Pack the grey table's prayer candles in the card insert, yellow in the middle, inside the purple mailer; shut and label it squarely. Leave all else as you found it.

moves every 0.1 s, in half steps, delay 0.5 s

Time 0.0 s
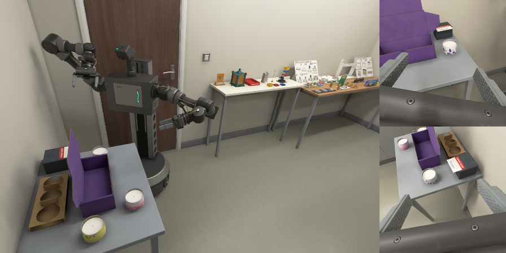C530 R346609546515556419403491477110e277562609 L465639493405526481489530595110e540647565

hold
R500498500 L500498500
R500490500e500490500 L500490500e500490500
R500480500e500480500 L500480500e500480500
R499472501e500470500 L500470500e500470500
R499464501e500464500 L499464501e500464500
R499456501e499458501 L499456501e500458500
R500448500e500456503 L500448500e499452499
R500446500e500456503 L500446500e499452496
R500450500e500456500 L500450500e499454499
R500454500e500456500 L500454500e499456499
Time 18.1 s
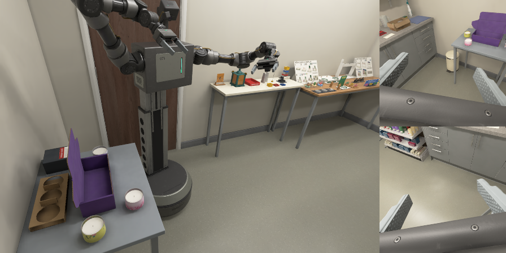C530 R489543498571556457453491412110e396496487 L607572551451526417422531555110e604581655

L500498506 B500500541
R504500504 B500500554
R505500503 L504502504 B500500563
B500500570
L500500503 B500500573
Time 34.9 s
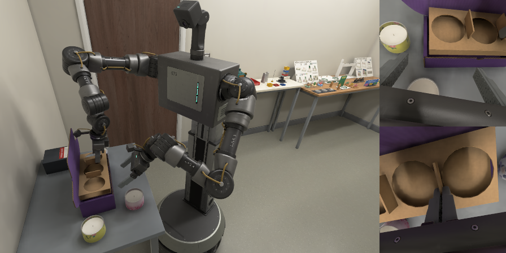C530 R397661440484598493460500592002e376556480 L434654412427567485480501598110e531632385

R497542500
R499528499
R500518500
R499510501
hold
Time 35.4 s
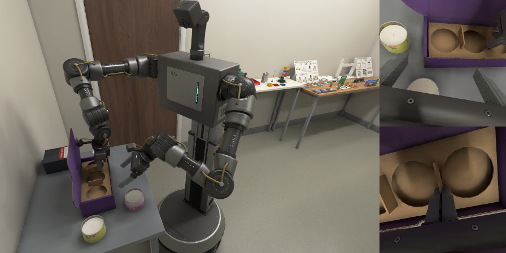C530 R397675440484598493460500592002e375569480 L434654412427567485480501598110e531632385

hold
hold
R500502500500500500528
hold
hold
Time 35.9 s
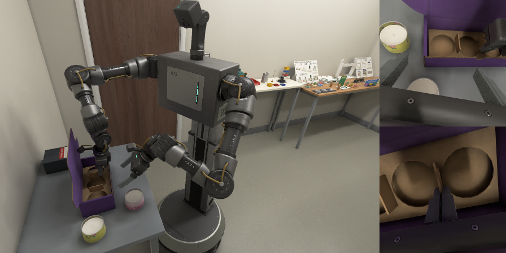C530 R397682440484598493460500592002e375575479 L434654412427567485480501598110e531632385

hold
hold
hold
R501488501
R504472502
R507454502
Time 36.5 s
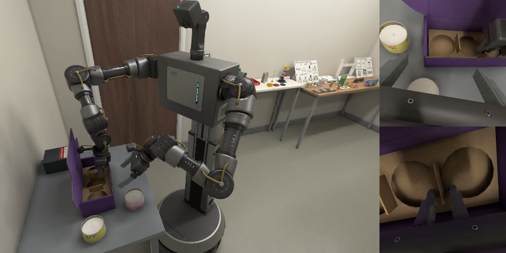C530 R396683440484599493460500592030e375575480 L434654412427567485480501598110e531632385

R508438503
R518428508498500504500
R533428516497500508500e517444480
R551430521496500514500
R561434526495500518500
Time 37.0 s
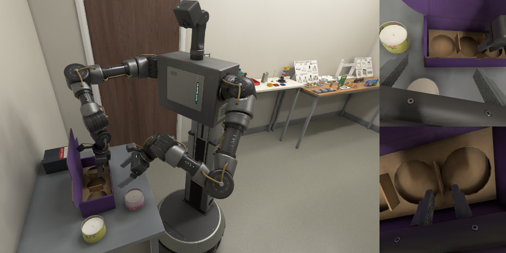C530 R397679440484598493460500592030e375573480 L434654412427567485480501598110e531632385

R559444525493500517500e562448437
R548458521494500514500e570444438
R530474516498500510500e555454454
Re530476476
hold
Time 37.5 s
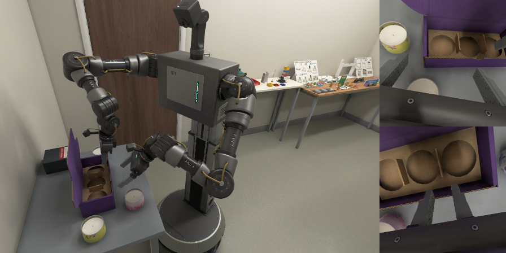C530 R405661444477597490460500592030e377560477 L434654412427567485480501598110e531632385

R500502500500500500500
R500500500
hold
B500500499
B499500492
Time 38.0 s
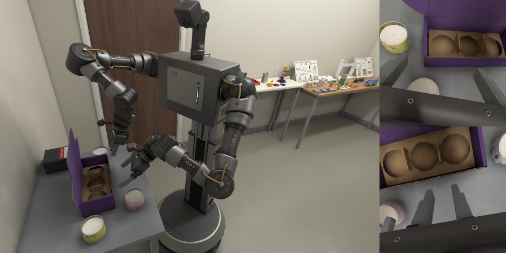C530 R414653447469594486460500592030e390549465 L434654412427567485480501598110e531632385

B497500477
L497500503 B495500460
R497500505 B494500447
L497498505500500500500 B493500437
B491501430
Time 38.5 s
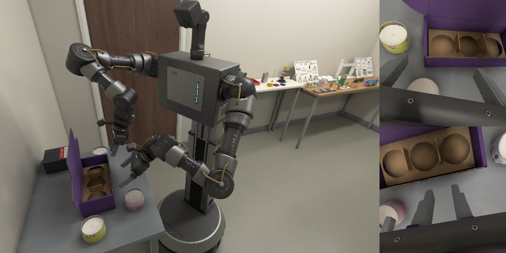C530 R414653448468594486460500592030e391549465 L434654412427567485480501598110e531632385

B491501429
R501498501 L501500501 B492501433
B492500439
B493500450
B495500462
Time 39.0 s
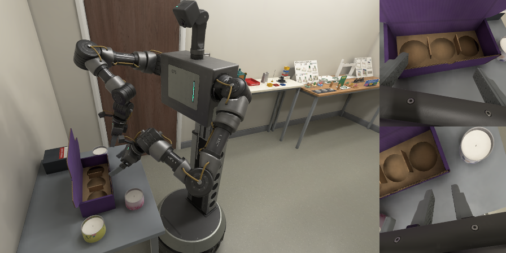C530 R407654469467594492477500597030e387549486 L420654430426567498498500600110e514633387

L503498497 B498500479
R502500496 L502500496
R500500494 L500500494
hold
hold
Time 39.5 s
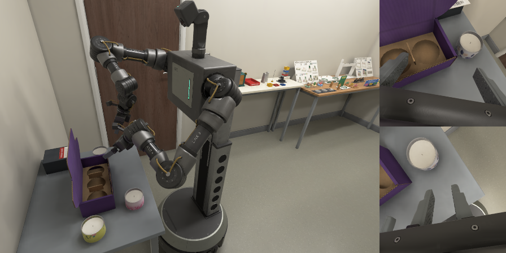C530 R405653498466594500499500600030e390549521 L409654457427567515520500598110e489633394

hold
R493502498500492500540 L503502476499496496500
R485504489500484500540 L505504445501490492500e495462461
R477506483500476500540 L506506414501486486500e491430433
R474508480500470500540 L507508400501484483500e493408420
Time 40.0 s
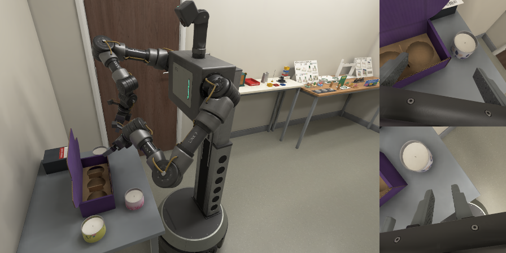C530 R405653500466594501501500600030e391549526 L408654459428567517523500597110e485633395

R473510481500468500540 L509508393501482480500e499398421
R471508483499468501540 L509508390501480480500e510408430
R474508483499468501534 L511508392501480480500e519432446
R473508481500466500500 L512506390501480480500e523438453
R473508481500468500500 L512506393500482482500e522446462
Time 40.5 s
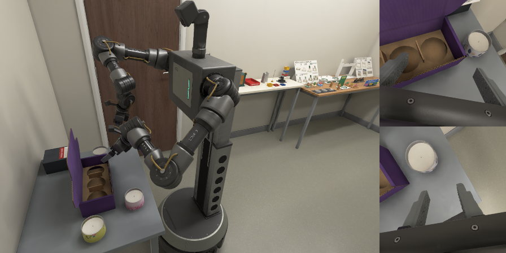C530 R401654498466594497489500599054e389550529 L409655447431572512516499599110e485625388

R473510481499468499500 L509508393500482482500
R473512481499468499500 L510512394500482482500e521462473
R470512481499468501500 L510514394500482482500e520460474
R470516481499468501500 L510518394501484483500e521468479
R471522480500468500500 L512524396501484483500e518480484
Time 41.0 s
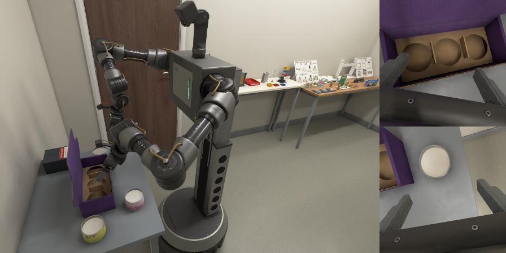C530 R394657493468594487460499592110e386554538 L411657419443582502498497600110e488605371

R469530477500466500500 L510530397501484486500
R467536478500468500500 L510532400499486487500
R471532483499474501500 L509528417499488490500
R481524488497480500500 L506520444499492493500
R489512494 L503510470499496496500
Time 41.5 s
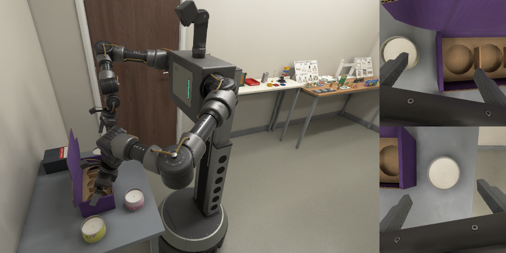C530 R387660488473594478436500577110e383558547 L414661392457590495482498598110e494595363

R497504500500496500500 L502502490
hold
hold
hold
L499524499
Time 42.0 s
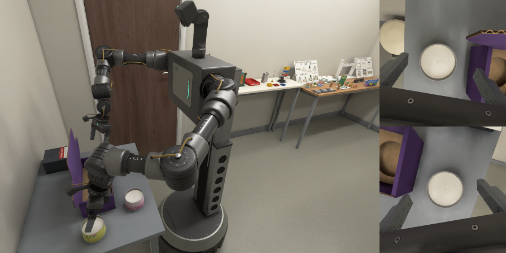C530 R380668483479594472420500560110e382565551 L416668371467594491472499596110e497594362

L499546499
L500556500
L499552499
L500546500
L500540500
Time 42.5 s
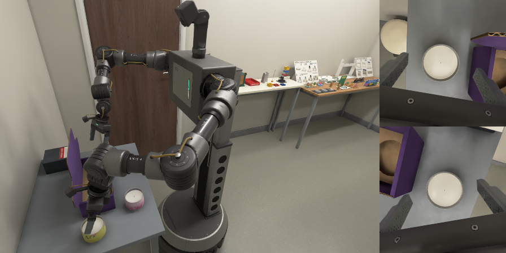C530 R380668484479594473420500560110e382565551 L416668371467594490472500596110e496594362

L500522500
hold
hold
hold
hold
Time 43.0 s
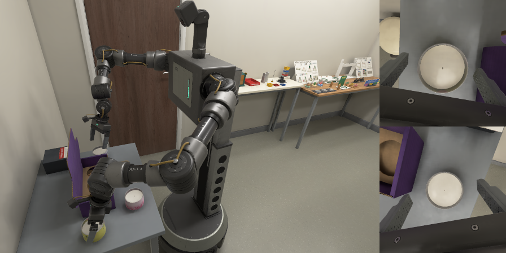C530 R380668484479594473420500560110e382565551 L415681371467594490472500596110e496600364

hold
L500498503
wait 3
L500500500500500500461
hold
hold
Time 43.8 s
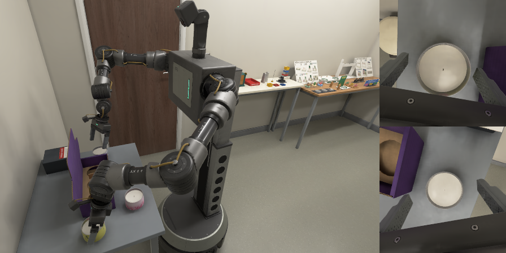C530 R380668484479594473420500560110e382565551 L415683371467594490472500596110e496602365

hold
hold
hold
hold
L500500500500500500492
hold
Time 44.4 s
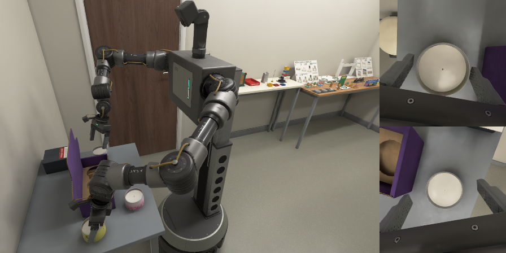C530 R380668484479594473420500560110e382565551 L415683371467594490472500596086e496602365

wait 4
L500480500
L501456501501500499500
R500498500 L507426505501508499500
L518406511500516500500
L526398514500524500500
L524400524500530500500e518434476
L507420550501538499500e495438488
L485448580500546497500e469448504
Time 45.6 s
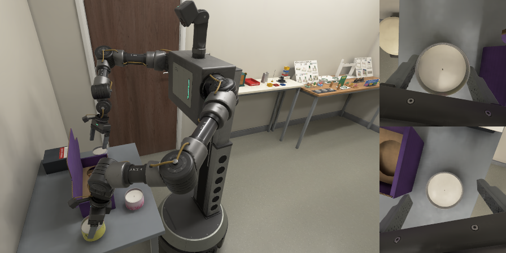C530 R380668483479594473420500560110e382565551 L415679371467594491472500596078e496600364

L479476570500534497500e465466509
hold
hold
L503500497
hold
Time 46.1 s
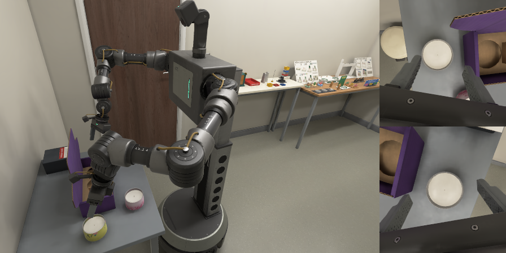C530 R380668483479594473420500560110e382565551 L420656377465594498494500600070e500586358

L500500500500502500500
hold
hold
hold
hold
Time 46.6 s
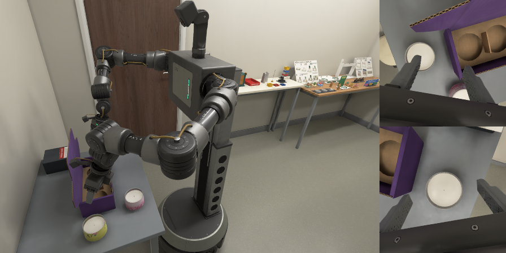C530 R380668484479594473420500560110e382565551 L417653386466594503509500600070e495581360

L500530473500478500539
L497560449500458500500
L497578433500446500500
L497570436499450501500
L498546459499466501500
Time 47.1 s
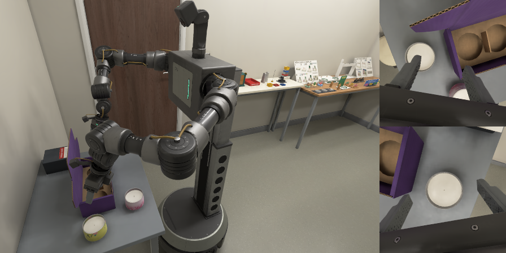C530 R380668484479594473420500560110e382565551 L417653386466594503510500599070e495581360

L501516486
hold
L501498501
hold
hold
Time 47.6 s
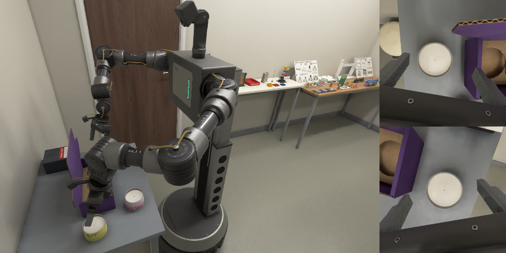C530 R380668484479594473420500560110e382565551 L416666374467594493478500598109e496589361

hold
L501502499
hold
hold
hold
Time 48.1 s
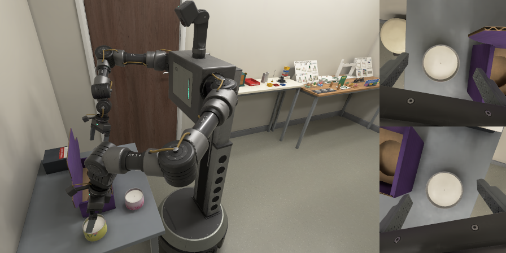C530 R380668484479594473420500560110e382565551 L416668372467594490472500596109e496590361

L500522500
L499544501
L499554501
L499550501
L499544501
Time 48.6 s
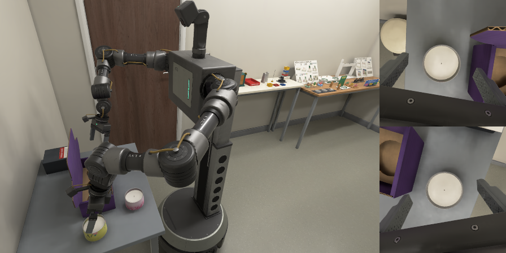C530 R380668484479594473420500560110e382565551 L416668372467594490472500596109e496590361

L500536500
L500520500
hold
hold
hold
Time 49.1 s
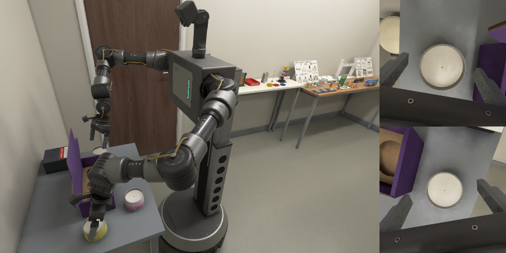C530 R380668484479594473420500560110e382565551 L416679372468594490472500596109e495595363

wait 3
L500498503
hold
hold
L500500500
hold
L500500500501500501460
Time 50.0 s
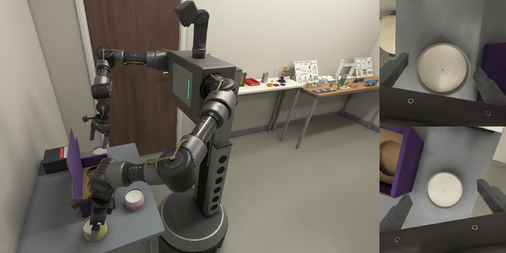C530 R380668484479594473420500560110e382565551 L416683372467594490472500596109e495598364

L500500500501500501460
L501500499500500500460
L501500499500500500469
hold
L500500500500500500500
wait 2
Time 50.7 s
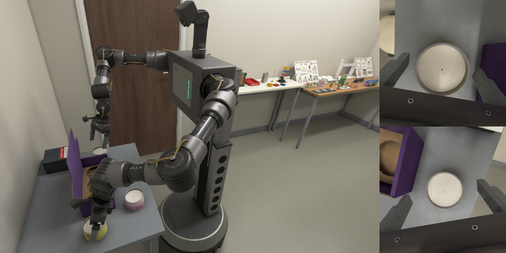C530 R380668484479594473420500560110e382565551 L416683372467594491472500596100e495598364

L500480500
L501456501500502500500
L508426506500508500500
L519408512500516500500
L526396517500524500500
L524398524500530500500
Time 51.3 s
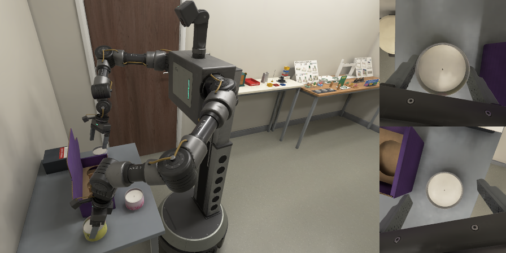C530 R380668484479594473420500560110e382565551 L416683372467594491472500596078e495598364

L506418548500538500500
L483444577500546500500
L464472598501548499500
L454488605501548499500e436492530
L451498608500548500500e427492538
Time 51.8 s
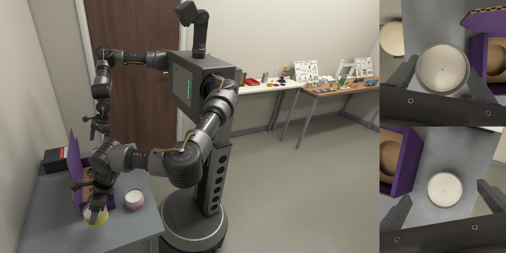C530 R380668484479594473420500560110e382565551 L420662375466594495485500599078e499589359

L454498602499546501500
L456498601500546500500
L454498602500546500500
L454500602500546500500
L456508595501542501500
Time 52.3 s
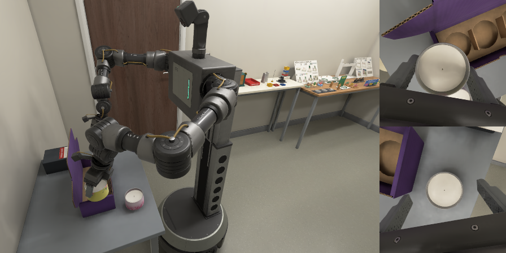C530 R380668484479594473420500560110e382565551 L413653396467594509525500597078e492582362

L461534564501530501500
L468562531500518500500
L481574506
L492570497
L500556497
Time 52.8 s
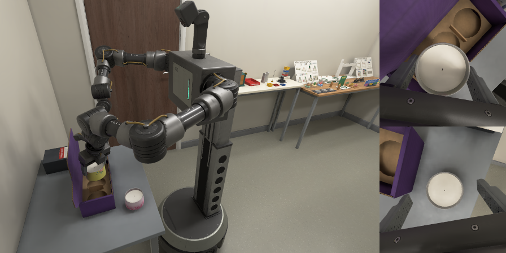C530 R380668483479594473420500560110e382565551 L402653422473594521561500579078e473581375

L501538499
L501518501
hold
L501498499
hold
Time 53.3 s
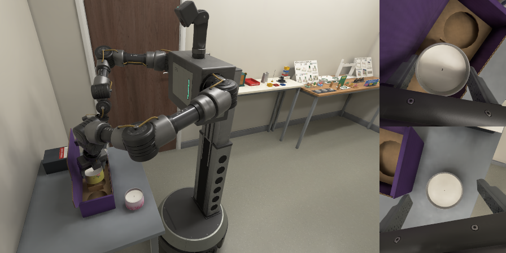C530 R380668483479594473420500560110e382565551 L396669428476594524570500571078e465589385

hold
hold
L500506500
L500514500
L501524501
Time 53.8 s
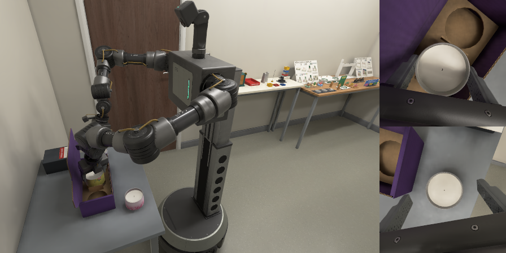C530 R380668484479594473420500560110e382565551 L396672428476594524570500572078e465592385

L501530501
L501532501
L500530500
L500518500
hold
hold
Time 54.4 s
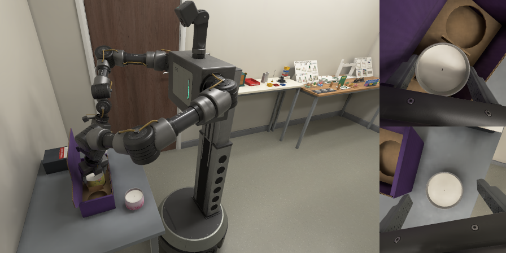C530 R380668484479594473420500560110e382565551 L396675428476594524570500572078e466594386

hold
L500500500500500500510
L500500500500500500509
hold
hold
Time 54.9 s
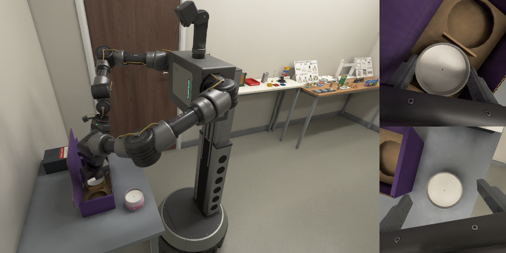C530 R380668484479594473420500560110e382565551 L396681428476594524570500572078e466597387

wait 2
L501482501
L501462501
L503436500
L510420502
L523410499500494500500
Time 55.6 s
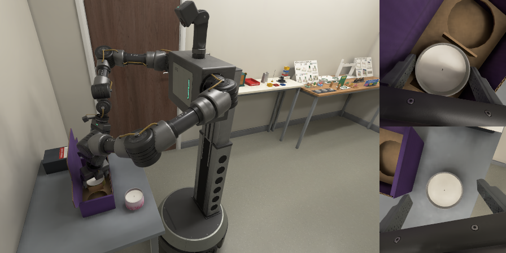C530 R380668484479594473420500560110e382565551 L396681428476594524570500572087e466597387

L543416491500482500500
L568446477500466500500
L589480464500452500500
L600502456501444499500
R501502499 L599504455501444499500e568496447
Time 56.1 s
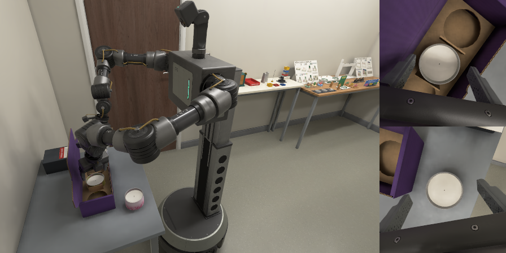C530 R380668484479594473420500560110e382565551 L397668429475594524570500572087e466591384

R500522500 L599510455501444499500e562486456
R500544500 L599518458500446500500e560490460
R500556500 L597532459500450500500e556500469
R501554499e501552499 L592540459501456499500e552500475
R501546499e502554509 L573538467501466499500e542504478
